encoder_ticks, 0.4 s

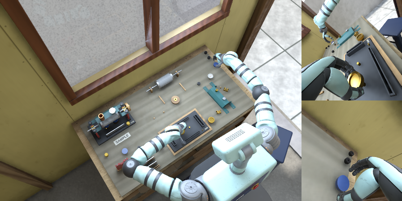R joints 62 58 -42 48 76 -60 37, 678 -488 47, 0 0 -100, 96 -29 0, 54, tips 13 6 105, 20 72 106, 5 72 105. L joints 79 52 -76 122 78 -57 39, 411 15 68, 0 0 -100, -37 93 0, 33, tips 13 -16 104, 20 -62 106, 5 -62 105. Torso joints 207. Base. Camera 45 435 1609, 37 -22 -90, -55 -83 -3
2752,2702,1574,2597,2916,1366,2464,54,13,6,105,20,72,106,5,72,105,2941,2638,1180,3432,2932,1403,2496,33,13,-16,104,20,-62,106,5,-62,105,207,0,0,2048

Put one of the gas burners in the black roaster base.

2749,2697,1574,2591,2913,1373,2459,45,13,9,105,20,69,106,5,69,105,2932,2635,1180,3422,2936,1416,2482,19,14,-29,102,19,-54,104,5,-55,103,207,0,0,2048
